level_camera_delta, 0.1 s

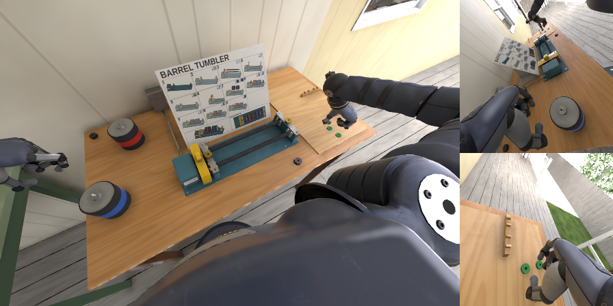R 452 505 452, 0 100 0, 99 0 -11, 20, tips 16 22 107, 17 72 107, 6 43 74, -10 40 66, -21 39 60. L -434 347 145, 0 100 0, -76 0 -65, 21, tips 17 -22 106, 17 -73 107, 6 -43 74, -10 -40 66, -22 -39 59. Base. Camera 1388, 0 85 52, 100 0 0

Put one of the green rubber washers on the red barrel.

R504505500500506500501t500500499i500500500m500500500r499500500l500500499 L500500500500500500501t500501500i500499500m500500500r500500500l500500500 B500500500
